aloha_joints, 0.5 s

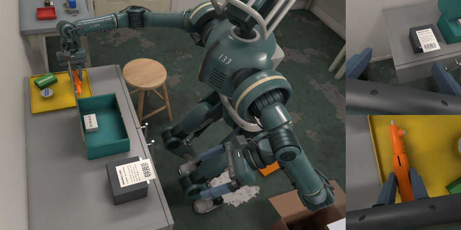R joints 74 37 -67 55 -88 89 -78, 592 -273 42, -1 34 -94, 100 5 0, 25. L joints -28 59 76 136 -86 90 -5, 325 399 257, 74 -20 -64, -37 -91 -15, 110. Torso joints 311. Base. Camera 590 692 906, -29 -59 -76, -94 33 11
[-0.486, 1.038, 1.331, 2.379, -1.492, 1.563, -0.079, 1.00, 1.295, 0.652, -1.163, 0.964, -1.545, 1.558, -1.353, 0.23, 0.311, 0.000, 0.000, 0.000]

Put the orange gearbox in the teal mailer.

[-0.486, 1.039, 1.331, 2.379, -1.492, 1.563, -0.079, 1.00, 1.344, 0.660, -1.153, 0.983, -1.533, 1.612, -1.323, 0.21, 0.311, 0.000, 0.000, 0.000]
